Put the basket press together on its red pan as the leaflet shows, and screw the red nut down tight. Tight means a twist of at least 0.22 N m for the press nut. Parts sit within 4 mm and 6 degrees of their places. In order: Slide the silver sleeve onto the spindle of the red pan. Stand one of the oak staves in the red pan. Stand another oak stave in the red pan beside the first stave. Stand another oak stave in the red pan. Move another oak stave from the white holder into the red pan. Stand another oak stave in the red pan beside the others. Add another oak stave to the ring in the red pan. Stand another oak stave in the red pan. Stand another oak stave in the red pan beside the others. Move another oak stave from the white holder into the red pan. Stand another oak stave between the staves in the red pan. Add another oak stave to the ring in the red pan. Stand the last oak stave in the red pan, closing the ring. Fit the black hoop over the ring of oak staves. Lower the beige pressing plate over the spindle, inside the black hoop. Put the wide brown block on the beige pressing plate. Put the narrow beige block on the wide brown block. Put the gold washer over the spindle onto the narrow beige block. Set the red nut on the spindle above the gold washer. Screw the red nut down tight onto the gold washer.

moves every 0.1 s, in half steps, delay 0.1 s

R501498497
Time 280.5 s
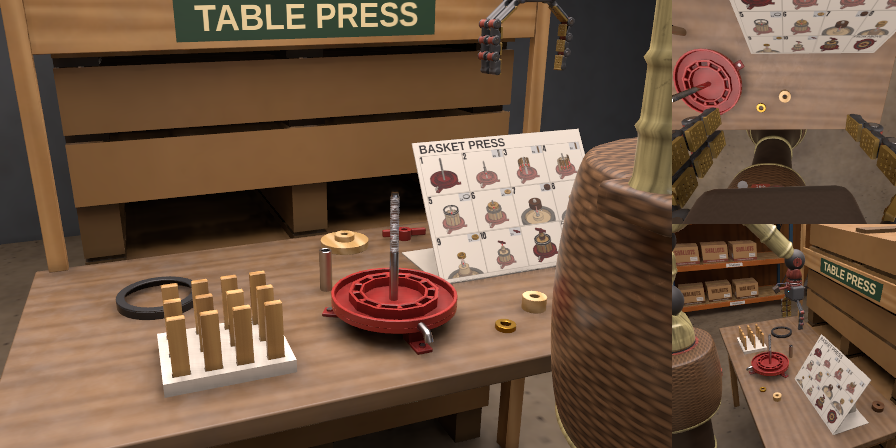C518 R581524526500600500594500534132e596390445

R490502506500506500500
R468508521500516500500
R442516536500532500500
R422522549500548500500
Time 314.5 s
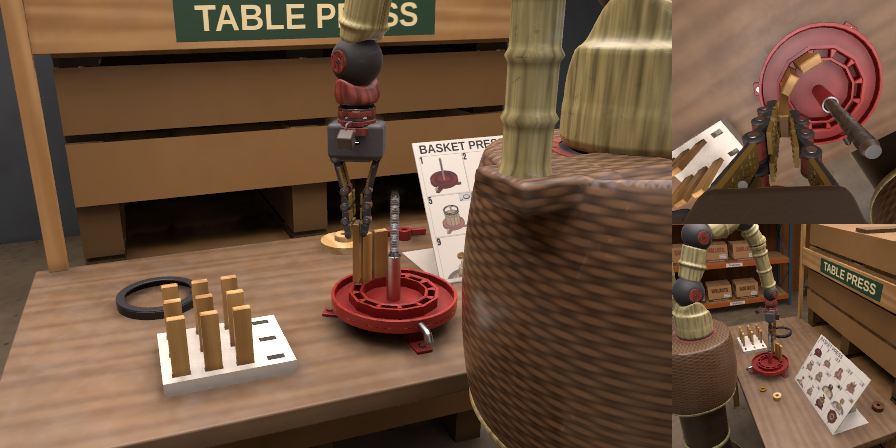C518 R507585503500600500598500479010e534419472

hold
hold
hold
R501508502
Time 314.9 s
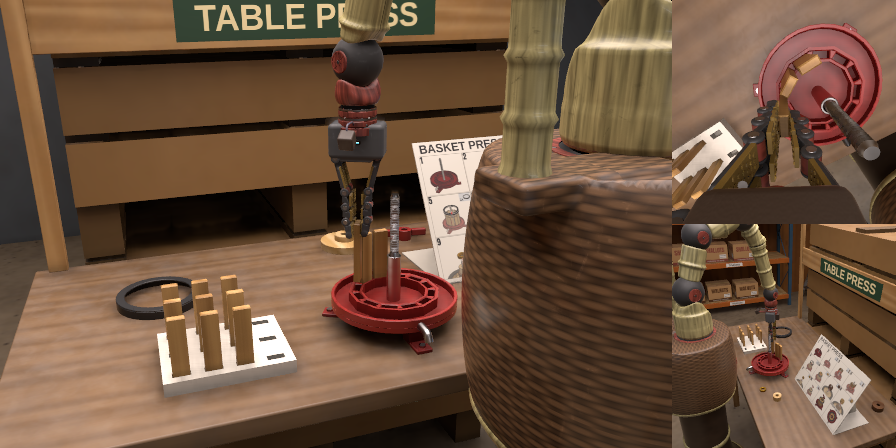C518 R507585503500600500598500479010e534419472

R501518502
R503520501
R503514498
R503514498
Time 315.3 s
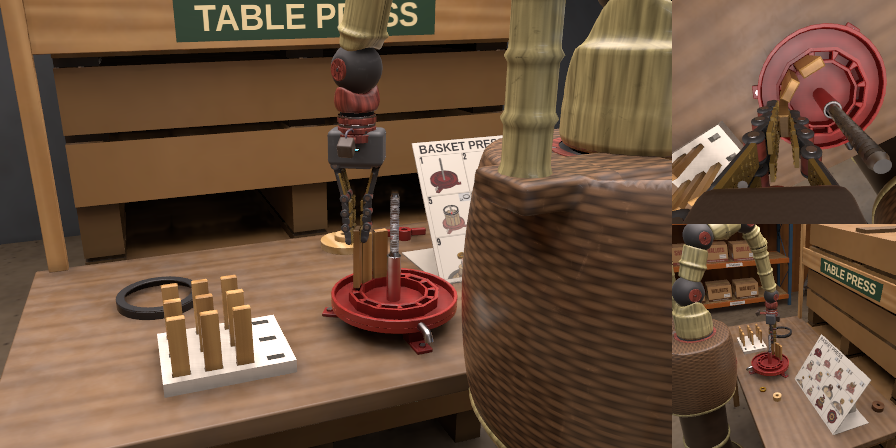C518 R507589504500600500598500479010e532422474

R503516498
R502514499
R502510499
hold
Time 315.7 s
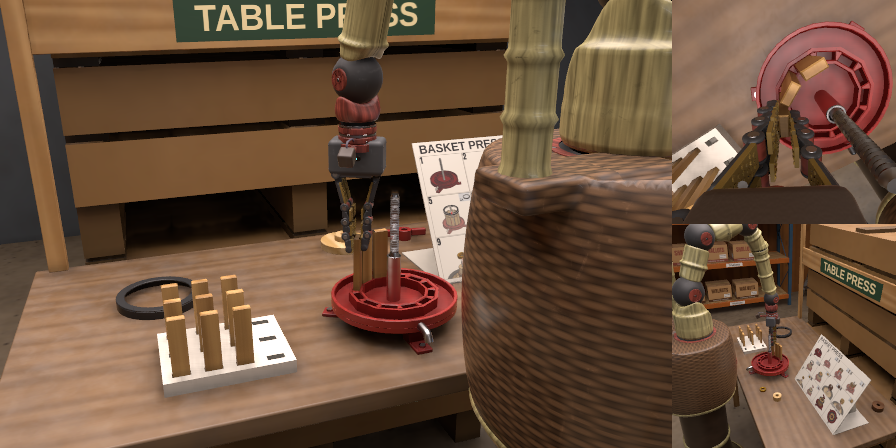C518 R507593504500600500598500479010e531425475

hold
hold
R503498498500500500520
R503498498
hold
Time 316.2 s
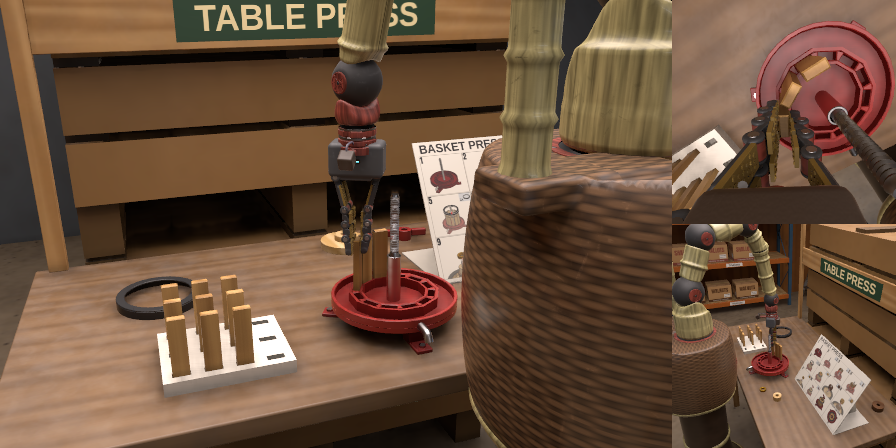C518 R507593504500600500598500479010e531426476

hold
hold
hold
hold
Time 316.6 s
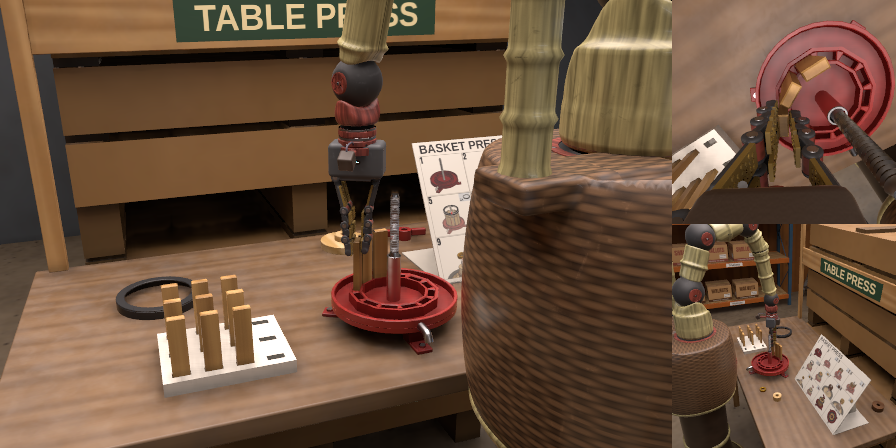C518 R507593504500600500598500479018e531425476

R502496499
hold
hold
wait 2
R503474498
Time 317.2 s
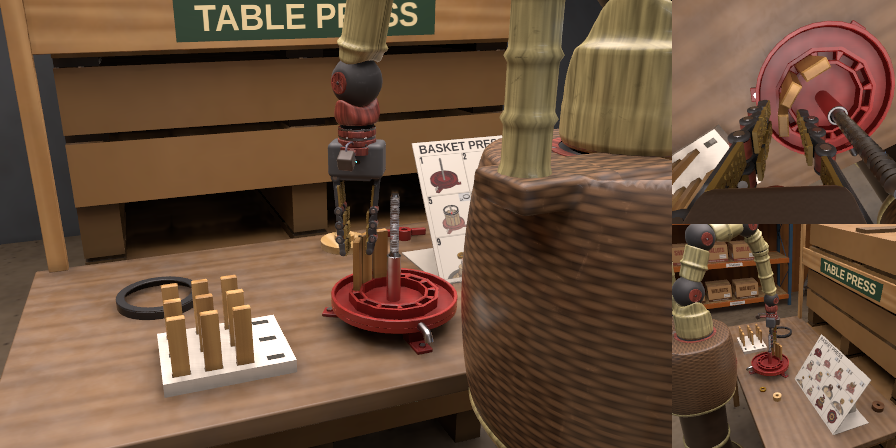C518 R507593504500600500598500479030e531425476

R499450494500502500500
R480432486500512500500
R461430472500524500500
R439450459500536500500
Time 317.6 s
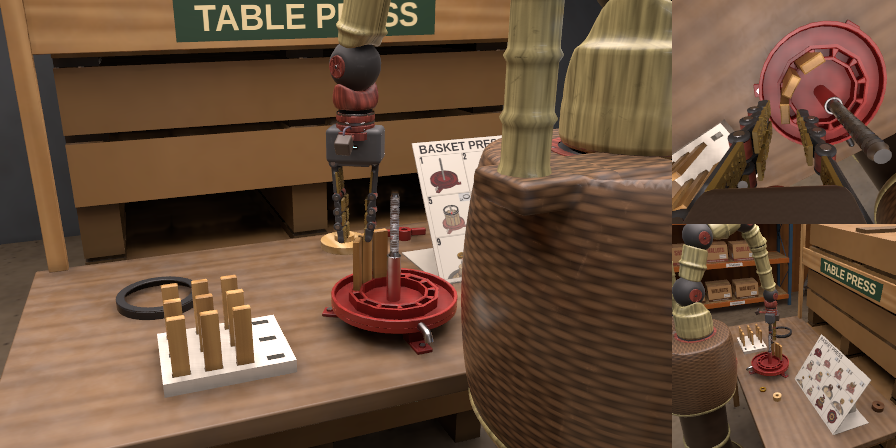C518 R504583502500600500596500473030e533416468

R424480449500546500500
R418506446498552501500
R417514444498558501500
R421518444498560501500
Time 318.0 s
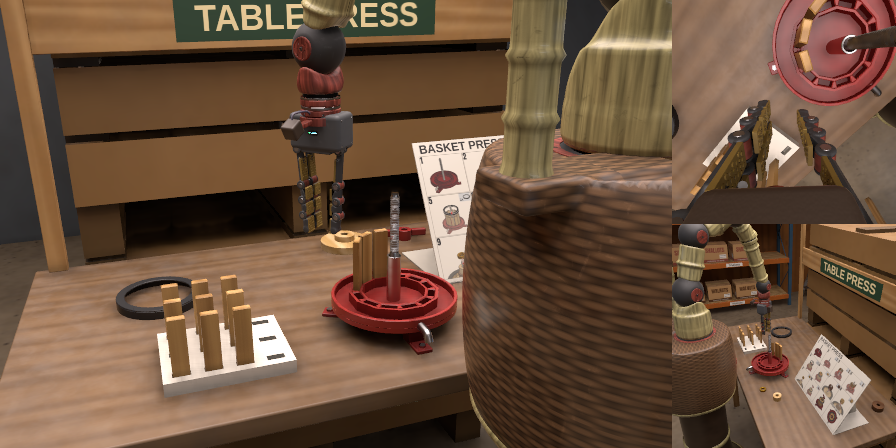C518 R488580491501600501582500442030e523418461

R419516443499560503500
R420518442499556503500
R421518444499552503500
R427520450499544503500
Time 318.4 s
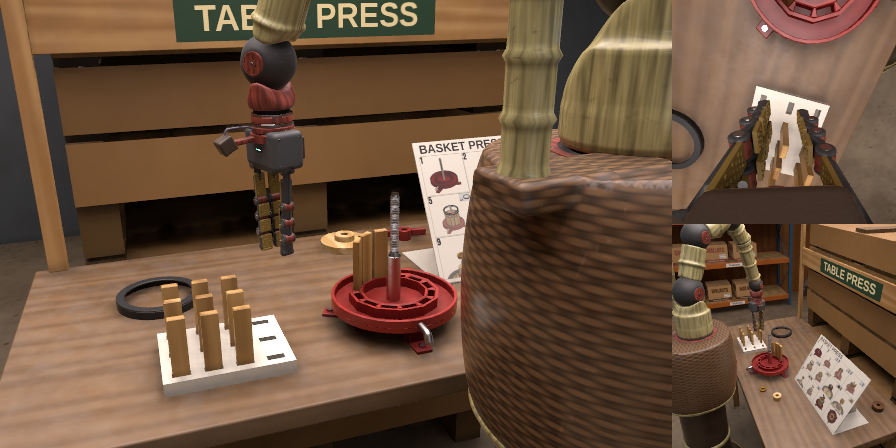C518 R470585479501600501551500414030e512423454

R436520456499534503500
R456522468499518503500
R475518480499508503500
R492510491
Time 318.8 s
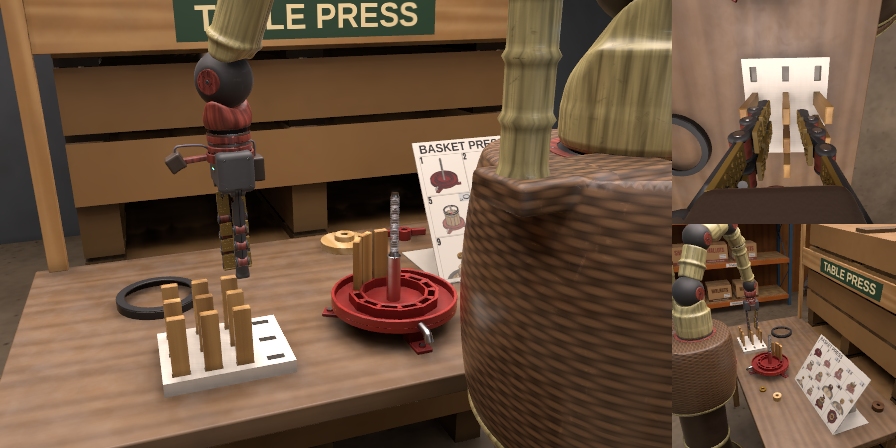C518 R458590471501600501532500405030e505429450

hold
hold
hold
R502512499
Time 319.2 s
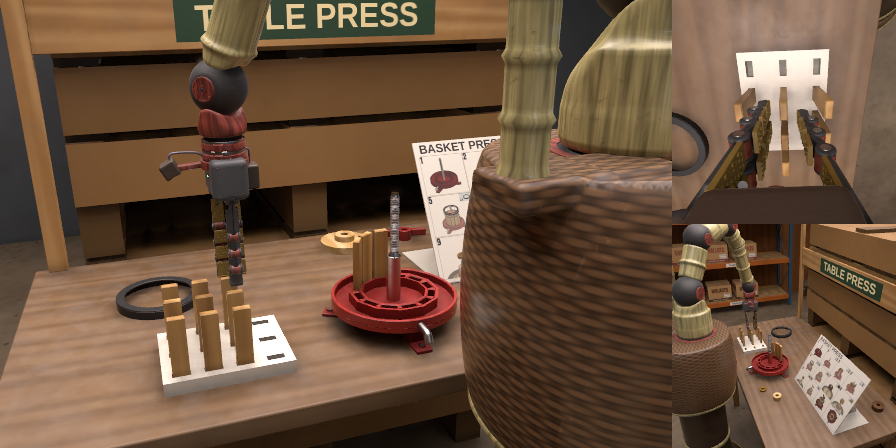C518 R457591471500600500531500405030e505429450

R502528499
R503538498
R503538501498500501470
R503532501
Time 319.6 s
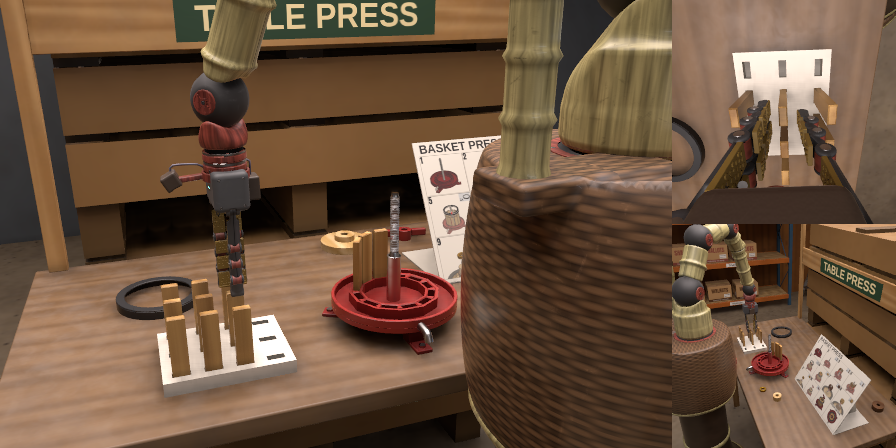C518 R457597471500600500532500405030e501435452

R504522500
R503510498
hold
hold
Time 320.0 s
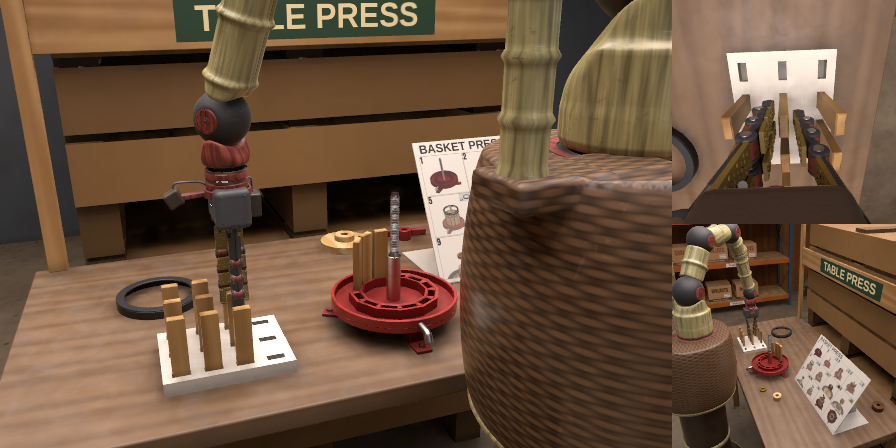C518 R457602471500600499531499405013e500438452

hold
hold
hold
R504470500
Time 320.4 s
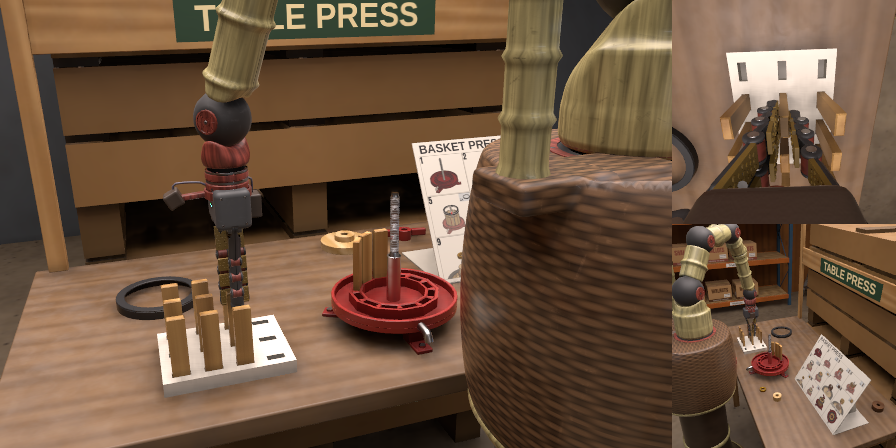C518 R457602471500600499531499405010e500438452

R511442503501496502500
R530418513501476502500
R554418522502450499500
R571438531501432497500
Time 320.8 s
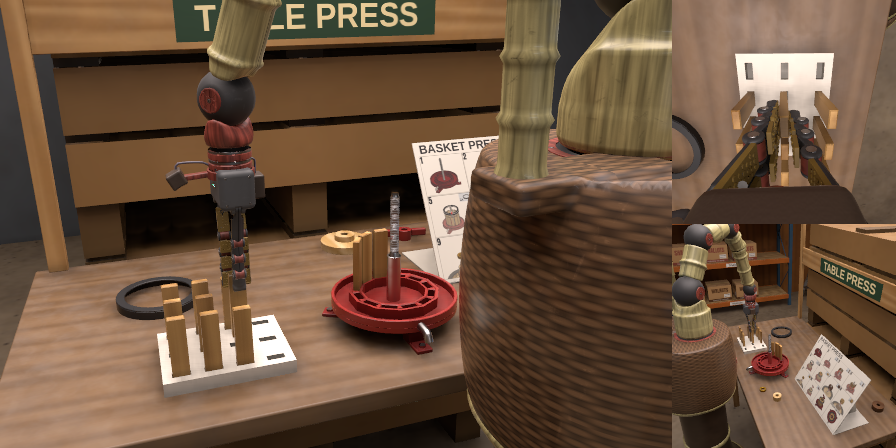C518 R461590473499600500543501410010e509426452

R581464536501424497500
R582484538499420498500
R579492537501418497500
R578494536501418497500
